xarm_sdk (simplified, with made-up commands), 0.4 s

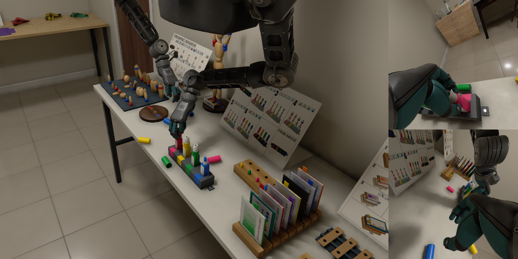R -80 -271 961, 0 0 -100, 26 96 0, 40, tips 15 19 124, 24 74 125, 6 75 125, -10 40 66. L 47 -79 912, 0 0 -100, -95 -31 -1, 22, tips 15 -28 124, 24 -64 125, 6 -65 125, -10 -40 66. Base. Camera 683 705 1585, -57 -62 -54, -74 67 1
right.set_servo_cartesian([-80.1, -270.7, 961.0, -179.9, 0.0, 164.8])
right.set_gripper_position(358)
right.move_thumb(15.1, 19.1, 124.1)
right.move_index(23.8, 74.4, 125.3)
right.move_middle(6.3, 74.6, 125.1)
right.move_ring(-9.8, 39.9, 65.8)
left.set_servo_cartesian([46.5, -78.7, 912.3, -179.7, 0.1, -71.8])
left.set_gripper_position(193)
left.move_thumb(15.0, -28.0, 124.3)
left.move_index(24.1, -64.5, 125.3)
left.move_middle(6.5, -65.1, 125.3)
left.move_ring(-9.9, -40.0, 65.8)
base.move(0.0, 0.0, 0.0)

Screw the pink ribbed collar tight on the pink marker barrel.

right.set_servo_cartesian([-80.4, -270.7, 961.1, -179.9, 0.0, 164.8])
right.set_gripper_position(359)
right.move_thumb(14.8, 19.4, 124.0)
right.move_index(23.7, 75.3, 125.4)
right.move_middle(6.3, 74.5, 125.1)
right.move_ring(-9.9, 40.7, 65.0)
left.set_servo_cartesian([46.1, -78.1, 910.9, -179.9, 0.2, -100.2])
left.set_gripper_position(31)
left.move_thumb(15.9, -39.5, 121.4)
left.move_index(23.0, -59.0, 123.5)
left.move_middle(5.9, -57.0, 123.0)
left.move_ring(-9.9, -40.0, 63.3)
